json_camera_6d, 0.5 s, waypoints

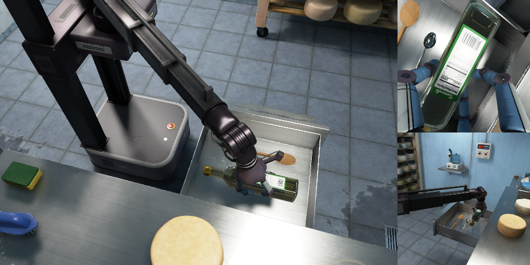R 183 171 957, 34 62 71, -27 79 -56, 54, tips 0 -58 146, 18 13 144, -20 13 144. Camera 1040, -2 -58 -81
{"arm": {"position": [0.183, 0.171, 0.957], "rotation": [0.901, -0.004, -0.434, -0.265, 0.787, -0.558], "gripper": 0.054, "thumb": [0.000, -0.058, 0.146], "index": [0.018, 0.013, 0.144], "middle": [-0.020, 0.013, 0.144]}}

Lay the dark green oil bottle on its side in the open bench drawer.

{"arm": {"position": [0.184, 0.211, 1.012], "rotation": [0.901, -0.004, -0.434, -0.265, 0.787, -0.557], "gripper": 0.038, "thumb": [0.000, -0.017, 0.137], "index": [0.017, -0.009, 0.138], "middle": [-0.018, -0.010, 0.136]}}
